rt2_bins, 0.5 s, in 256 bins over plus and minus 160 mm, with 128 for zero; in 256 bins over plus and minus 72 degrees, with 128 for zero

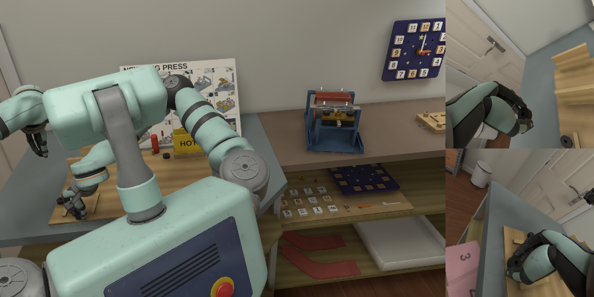R 504 55 22, 0 0 -100, 94 33 0, 18, tips 13 23 105, 17 54 105, 3 53 105. L 629 76 176, 0 0 -100, -98 -18 0, 18, tips 12 -23 104, 18 -54 105, 4 -53 105. Base. Camera -321 150 688, 68 -49 -54, -60 -80 -3

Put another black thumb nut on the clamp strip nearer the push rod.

0 132 108 180 128 128 128 245 128 129 127 128 128 128 128 128 128 128 128 128 128 128 128 245 128 128 128 128 128 128 128 128 128 128 128 128
